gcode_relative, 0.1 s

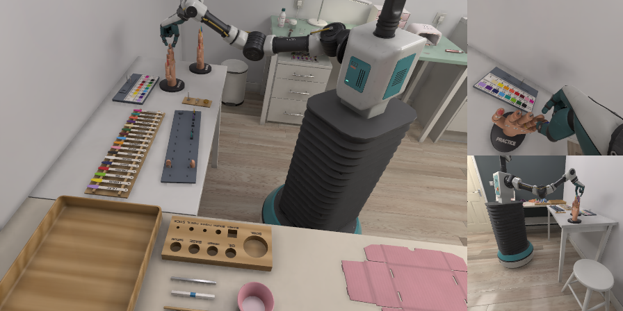R 511 -702 988, 3 -3 -100, 71 -71 4, 9, tips 15 30 125, 15 63 125, 7 44 68, -10 41 60, -22 40 54. Base. Camera 1004 558 1516, -44 -60 -66, -85 53 8

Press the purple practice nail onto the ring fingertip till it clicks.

G91 G1 X0.9 Y1.1 Z7.9 A0.0 B0.0 C0.0 S7.8
M100 (middle) 0.0 0.7 1.5
